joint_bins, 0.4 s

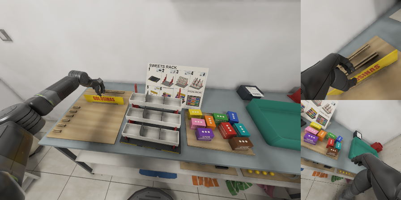R joints 104 138 -70 139 94 -80 19, 166 -478 291, 0 0 -100, 95 -30 0, 96, tips 15 -12 123, 21 106 124, 4 106 125, -13 107 122, -28 104 102. L joints 73 45 -71 52 72 -50 6, 659 415 109, 0 0 -100, -100 2 0, 17, tips 15 -31 124, 23 -63 125, 7 -63 125, -10 -40 66, -22 -39 60. Torso joints 314. Base. Camera 86 7 611, 73 7 -68, 9 -100 0

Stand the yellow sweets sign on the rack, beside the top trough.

128 128 128 128 128 128 128 255 128 128 128 128 128 128 128 128 128 128 128 128 128 128 128 126 126 128 125 128 131 127 46 128 128 128 128 128 128 128 128 128 128 128 128 128 128 128 128 128 128 128
